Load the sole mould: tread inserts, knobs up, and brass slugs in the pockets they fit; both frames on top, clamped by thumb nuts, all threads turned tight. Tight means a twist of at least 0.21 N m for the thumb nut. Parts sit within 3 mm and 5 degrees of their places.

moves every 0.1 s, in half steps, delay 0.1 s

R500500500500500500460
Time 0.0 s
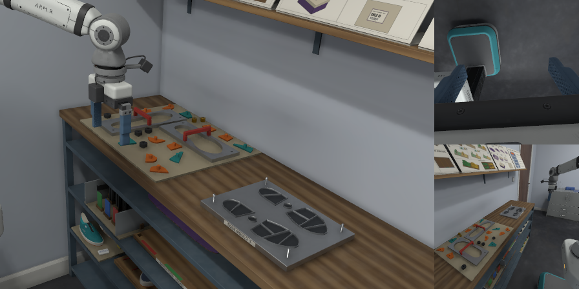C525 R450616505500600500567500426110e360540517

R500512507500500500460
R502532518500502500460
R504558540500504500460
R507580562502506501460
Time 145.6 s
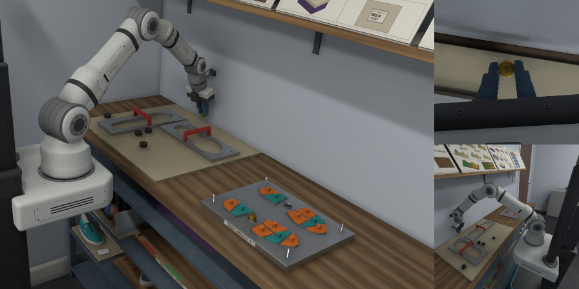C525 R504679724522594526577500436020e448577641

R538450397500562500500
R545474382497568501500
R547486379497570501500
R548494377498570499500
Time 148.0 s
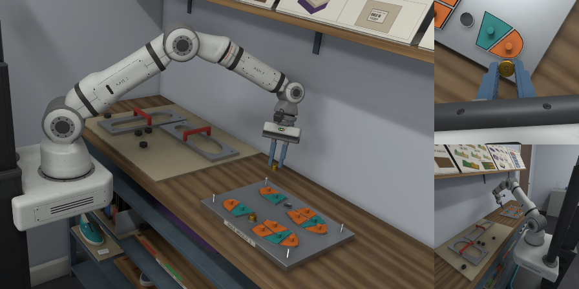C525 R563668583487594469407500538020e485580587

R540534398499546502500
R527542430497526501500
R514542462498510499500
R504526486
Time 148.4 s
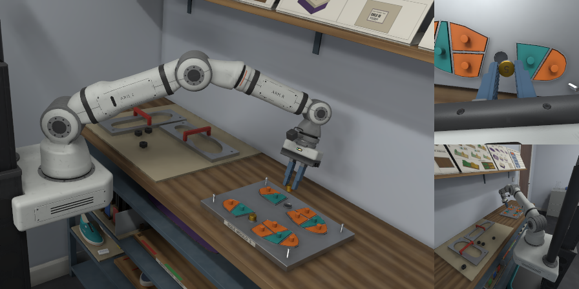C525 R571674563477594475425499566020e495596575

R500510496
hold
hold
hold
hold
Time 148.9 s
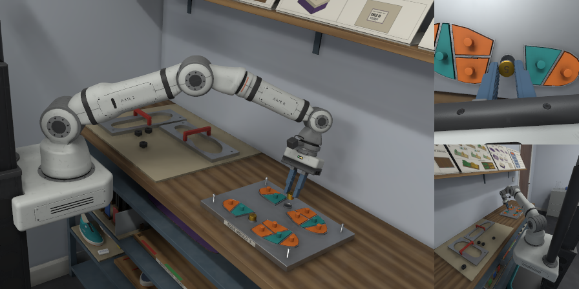C525 R572678561477594474425500566020e496598574

R497512498
R493526496
R493530496
R497524498
R500518500
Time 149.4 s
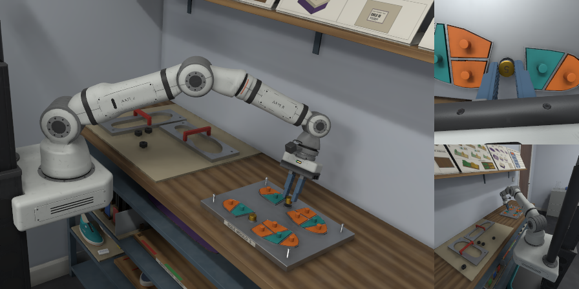C525 R571682560477594474425500566020e496598574

R500516500
hold
R500504500
R500502500
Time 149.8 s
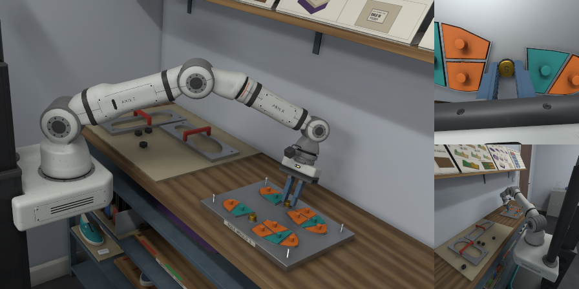C525 R571685560477594474425500566020e496599574

hold
hold
R500502500500500500510
R500502500500500500509
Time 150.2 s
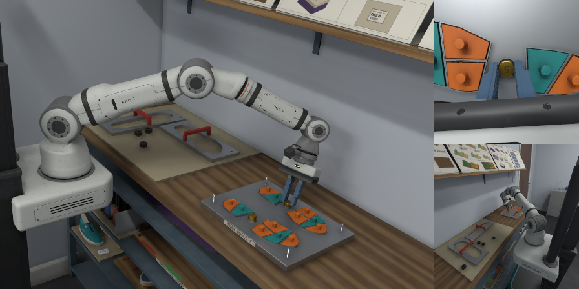C525 R571685560477594474425500566020e496600574

hold
hold
hold
hold
R499476502
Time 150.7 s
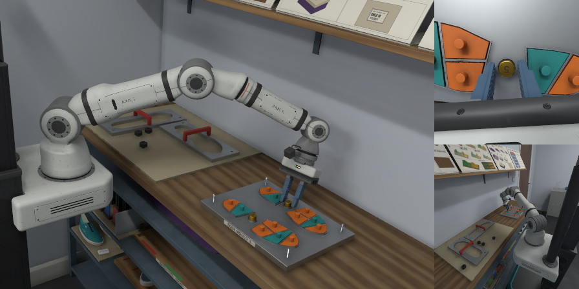C525 R571685560477594474425500566029e496600574

R496450507500498500505
R481430531501482498500
R464428558503462499500
R446442587504440498500
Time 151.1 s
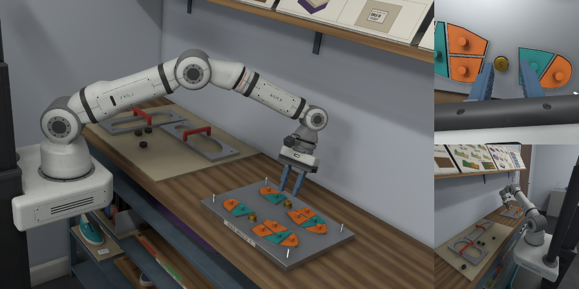C525 R569676564480594473420500560034e494593576

R436462604507422497500
R429480611511414497500
R429490614515412498500
R429496614518414502500
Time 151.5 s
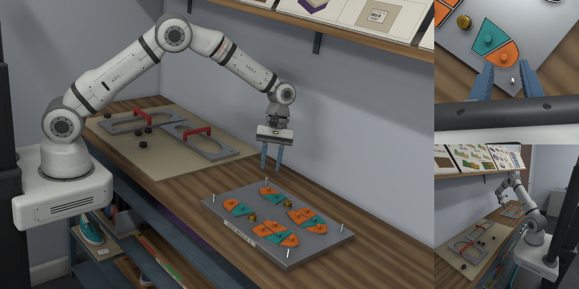C525 R555669585497596472401500510034e478571586

R429498614518412504500
R429500614517412506500
R429500614518412509500
R431500615517414511500
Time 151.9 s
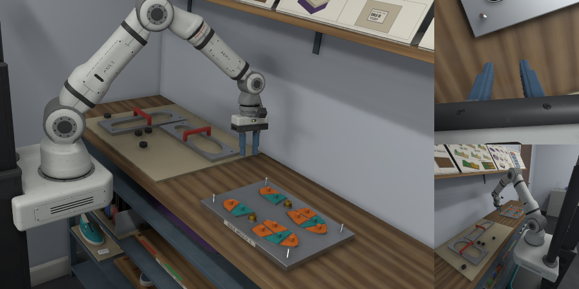C525 R540669607508599485413500450034e464559592

R431500615514414511500
R431500615510412514500
R431500615508412514500
R433500616504412512500
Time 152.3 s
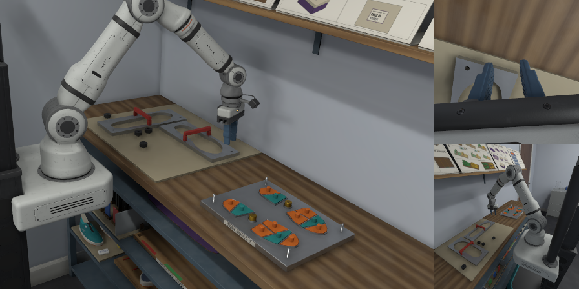C525 R526668630505600497458499409034e456555598

R430500617504412509500
R430500617501412506500
R431502615501414503500
R433508611501416503500
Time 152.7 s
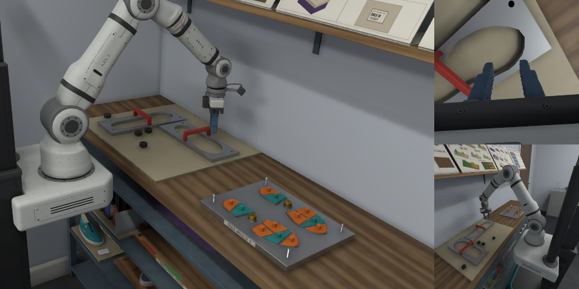C525 R511669653501600499519499402034e451555607

R437514602502424501500
R451520578502446501500
R468522551502472501500
R487516525502490501500
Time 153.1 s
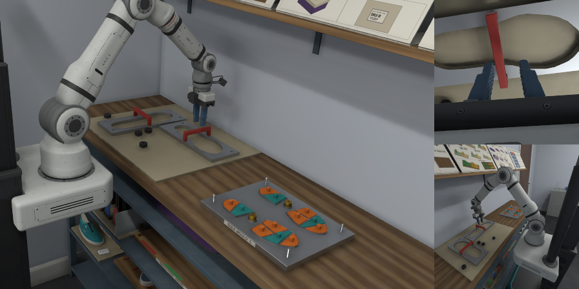C525 R499672671500600500560500420034e447558617

R496508510
R500500500500500500500
hold
hold
R503522499
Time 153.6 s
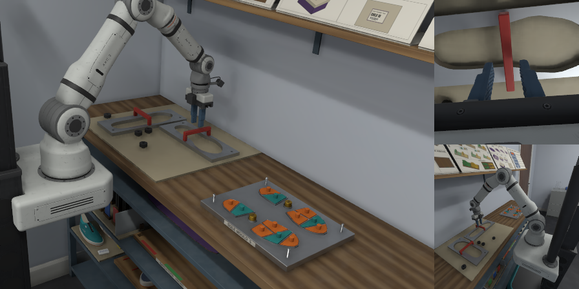C525 R498673673500600500562500422034e447559619

R504542500
R504550500
R503538499
R499520497
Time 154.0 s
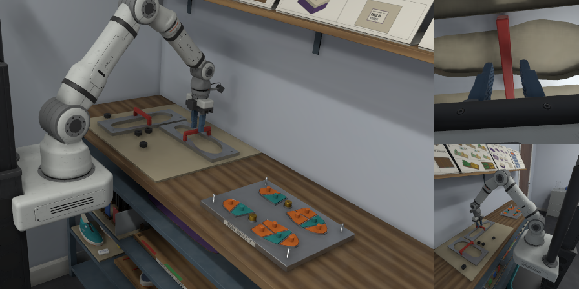C525 R499680674500600500562500422034e450562621

R498508499
hold
R500500500500500500466
hold
